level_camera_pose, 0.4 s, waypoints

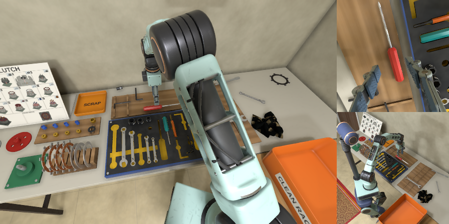R -68 579 540, 0 100 0, 18 0 -98, 59. Base. Camera 679, 0 80 61, 100 0 0
R483645385500600500518500402059 B500500500

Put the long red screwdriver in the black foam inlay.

R484659384500600500518500402037
